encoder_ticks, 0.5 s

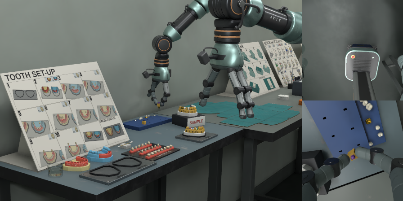R joints -38 62 72 76 -45 69, 197 -636 898, 0 -1 -100, -1 -100 1, 52, tips 0 -13 144, 12 12 144, -12 102 129. L joints 31 -12 73 -11 -105 94, 572 144 1061, 0 0 -100, 0 -100 0, 126, tips 0 75 145, 12 -74 147, -12 -74 147. Torso joints 945. Base. Camera 1363 995 1293, -56 -81 -19, -83 56 2
1614,2758,2871,2915,1531,2836,52,0,-13,144,12,12,144,-12,102,129,2406,1911,2880,1928,853,3113,126,0,75,145,12,-74,147,-12,-74,147,945,0,0,2048

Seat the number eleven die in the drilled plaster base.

1564,2794,3017,2838,1531,2424,49,0,-11,143,12,9,143,-12,102,129,2406,1911,2882,1927,853,3113,126,0,75,145,12,-74,147,-12,-74,147,945,0,0,2048
